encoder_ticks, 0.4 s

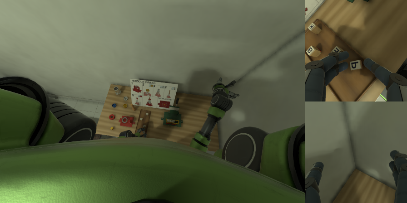R joints 20 -14 127 12 -44 97, 510 -436 1189, 51 -72 -47, -82 -57 0, 126, tips 0 -75 146, 12 74 147, -12 74 147. L joints -19 -37 87 48 -54 6, 176 99 800, 52 -32 -79, -78 -55 -29, 29, tips 0 24 145, 12 -22 147, -12 -22 146. Torso joints 829. Base. Head 9 68. Camera 87 8 1809, 37 6 -93, 15 -99 0
2276,1886,3490,2181,1543,3156,126,0,-75,146,12,74,147,-12,74,147,1832,1622,3033,2596,1437,2119,29,0,24,145,12,-22,147,-12,-22,146,829,0,0,2048,2145,2821

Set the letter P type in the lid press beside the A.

2276,1886,3490,2181,1543,3156,126,0,-75,146,12,74,147,-12,74,147,1830,1630,3017,2601,1442,2113,27,0,22,145,12,-20,147,-12,-20,146,829,0,0,2048,2145,2821
